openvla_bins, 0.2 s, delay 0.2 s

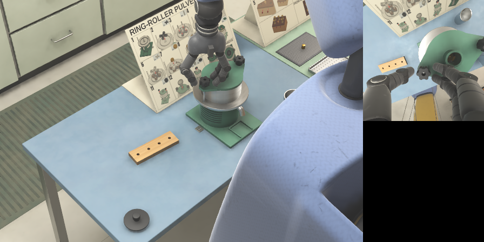R 70 -129 1738, -2 70 71, 97 -16 18, 43, tips 0 -34 176, 15 32 178, -15 32 178. Base. Camera 1360, 1 -70 -71

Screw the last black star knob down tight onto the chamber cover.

128 129 128 129 79 78 71 128 128 128 128 128 128 128 128 128 128 128 128
